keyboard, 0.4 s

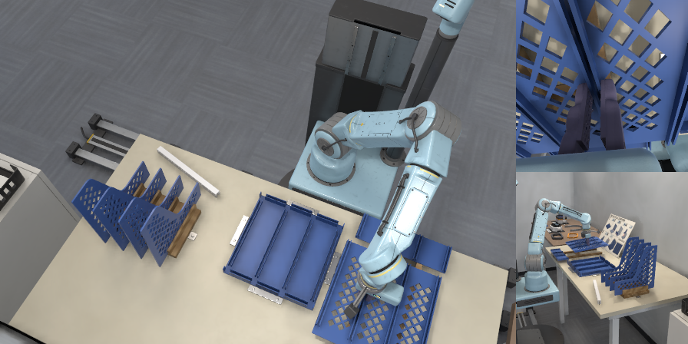R 254 1152 327, -4 100 -8, -91 0 42, 10. Base. Camera 1252, -1 86 51, 100 1 0

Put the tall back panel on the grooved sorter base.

> a56 r26 w6 k15 j7 x10
